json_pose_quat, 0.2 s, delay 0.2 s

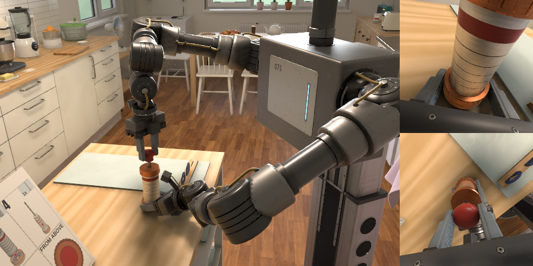R 490 -176 185, 0 -1 -100, -90 -43 0, 38. L 490 -176 17, 46 -78 -43, -86 -51 0, 65. Base. Camera 705 816 696, -33 -85 -41, -93 37 -2
{"right": {"position": [0.490, -0.176, 0.185], "rotation": [0.003, 0.844, -0.536, 0.001], "gripper": 0.038}, "left": {"position": [0.490, -0.176, 0.017], "rotation": [0.265, 0.734, -0.418, 0.466], "gripper": 0.065}, "base": [0.000, 0.000, 0.000]}

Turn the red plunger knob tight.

{"right": {"position": [0.490, -0.176, 0.182], "rotation": [0.001, 0.539, -0.842, 0.003], "gripper": 0.034}, "left": {"rotation": [0.266, 0.733, -0.417, 0.467], "gripper": 0.055}}
